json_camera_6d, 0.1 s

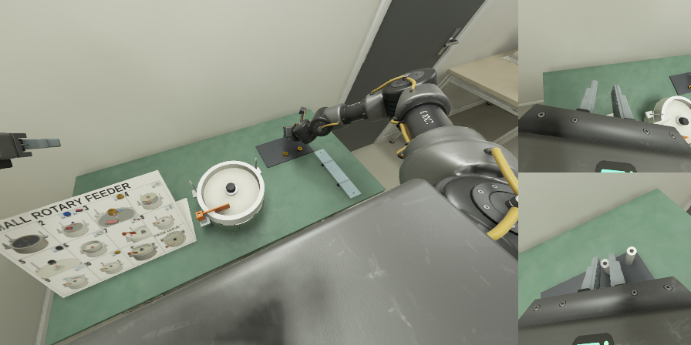R 156 -213 867, -11 -27 96, 99 -13 8, 16. L -517 -72 417, -1 -23 97, 100 -1 1, 27. Base. Camera 1475, 0 -56 -83
{"right": {"position": [0.156, -0.213, 0.867], "rotation": [-0.098, -0.954, -0.282, 0.989, -0.126, 0.083], "gripper": 0.016}, "left": {"position": [-0.517, -0.072, 0.417], "rotation": [-0.007, -0.974, -0.227, 1.000, -0.010, 0.011], "gripper": 0.027}, "base": [0.000, 0.000, 0.000]}

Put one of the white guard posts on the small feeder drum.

{"right": {"position": [0.156, -0.213, 0.867], "rotation": [-0.098, -0.954, -0.282, 0.989, -0.126, 0.083], "gripper": 0.000}, "left": {"position": [-0.517, -0.072, 0.417], "rotation": [-0.007, -0.974, -0.227, 1.000, -0.010, 0.011], "gripper": 0.027}, "base": [0.000, 0.000, 0.000]}
